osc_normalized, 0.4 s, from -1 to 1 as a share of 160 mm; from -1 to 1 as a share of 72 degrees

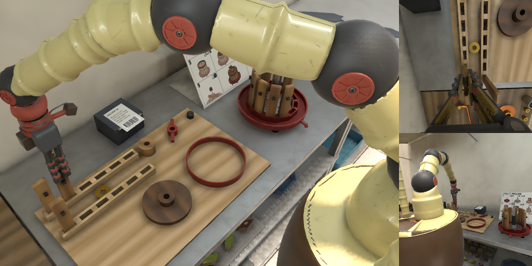R 644 443 152, 0 0 -100, -99 -14 0, 11. Base. Camera -13 509 884, 54 -43 -72, -61 -79 1

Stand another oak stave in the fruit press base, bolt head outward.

[0.000, -0.025, 0.269, 0.000, 0.000, 0.000, 0.89, 0.000, 0.000, 0.000]
